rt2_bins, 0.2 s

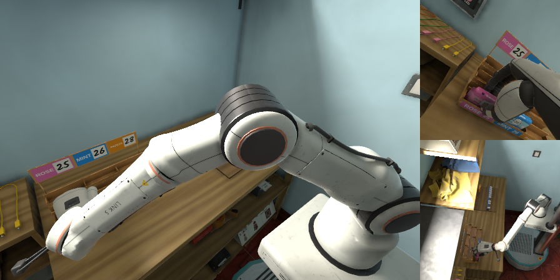R 581 587 889, 30 2 -95, 95 8 30, 22, tips 21 46 177, 34 88 178, 9 90 178, -15 61 79, -31 60 72. Base. Camera 56 459 1493, 65 -48 -59, -57 -82 4

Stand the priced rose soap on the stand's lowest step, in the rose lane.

0 128 128 128 128 128 128 205 128 126 128 128 130 128 128 130 128 128 128 128 128 128 128 128 128 128
